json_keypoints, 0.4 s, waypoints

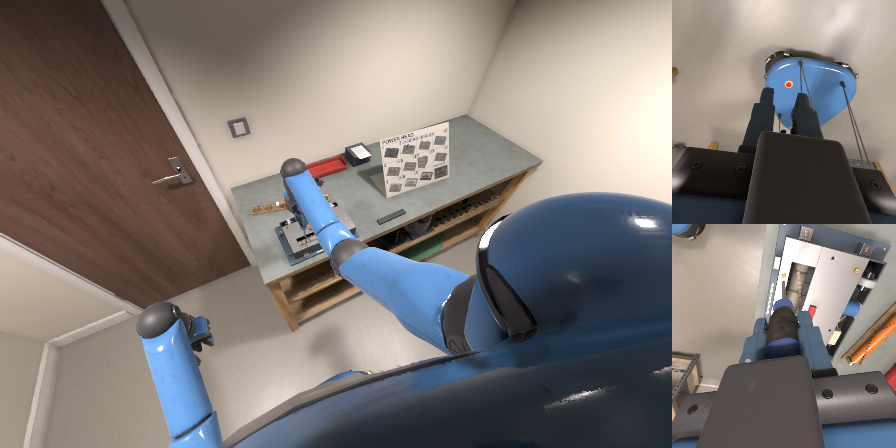R 657 -179 1073, 0 0 -100, 92 40 0, 30. L 411 231 1004, 1 0 -100, 0 -100 0, 22. Base. Head -27 52. Camera 97 -34 1763, 55 -28 -79, -45 -89 0
{"right": {"points": [656.4, -179.2, 1192.5, 633.7, -189.0, 1072.5, 679.3, -169.1, 1072.6]}, "left": {"points": [409.8, 230.8, 1123.5, 410.6, 209.8, 1003.6, 410.7, 251.6, 1003.5]}, "base": [0.0, 0.0, 0.000], "head": [-0.471, 0.907]}

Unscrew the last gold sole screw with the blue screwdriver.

{"right": {"points": [656.7, -181.3, 1192.2, 648.1, -176.4, 1072.2, 665.7, -186.1, 1072.2]}, "left": {"points": [410.3, 230.7, 1123.2, 410.9, 209.7, 1003.2, 410.9, 251.4, 1003.2]}, "base": [0.2, 0.0, 0.000]}
